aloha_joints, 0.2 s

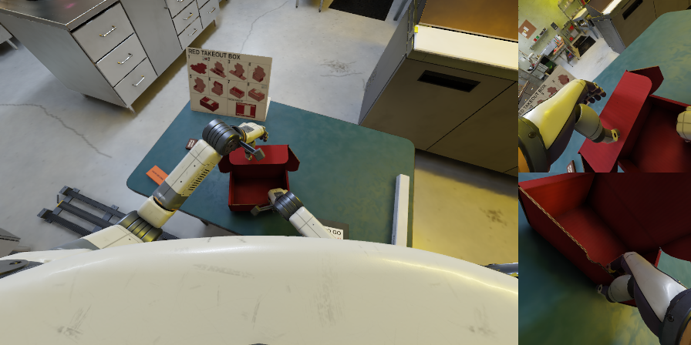R joints -5 12 -38 95 -7 -61 31, 369 -63 768, -18 -4 -98, 96 19 -19, 0, tips 18 38 124, 25 52 125, 4 50 123, -12 46 119, -27 51 109. L joints 21 15 -39 106 20 -68 11, 520 8 985, 9 -9 -99, -83 55 -12, 76, tips 18 -3 123, 21 -93 125, 4 -93 125, -13 -94 122, -27 -94 108. Torso joints 870. Base. Head 0 62. Camera 114 -1 1562, 47 0 -88, 0 -100 0
[0.363, 0.268, -0.678, 1.846, 0.343, -1.184, 0.198, 0.79, 0.018, -0.003, 0.123, 0.021, -0.093, 0.125, 0.004, -0.093, 0.125, -0.013, -0.094, 0.122, -0.027, -0.094, 0.108, -0.080, 0.213, -0.665, 1.652, -0.117, -1.059, 0.550, 0.00, 0.018, 0.038, 0.124, 0.025, 0.052, 0.125, 0.004, 0.050, 0.123, -0.012, 0.046, 0.119, -0.027, 0.051, 0.109, 0.870, 0.000, 0.000, 0.000, -0.001, 1.082]

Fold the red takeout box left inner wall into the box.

[0.401, 0.283, -0.677, 1.933, 0.377, -1.299, 0.194, 0.78, 0.016, -0.004, 0.124, 0.021, -0.093, 0.125, 0.004, -0.094, 0.125, -0.013, -0.094, 0.122, -0.027, -0.095, 0.107, -0.079, 0.211, -0.667, 1.637, -0.113, -1.051, 0.548, 0.00, 0.017, 0.066, 0.111, 0.020, 0.037, 0.118, 0.004, 0.048, 0.123, -0.012, 0.044, 0.118, -0.027, 0.050, 0.109, 0.869, 0.000, 0.000, 0.000, -0.001, 1.082]
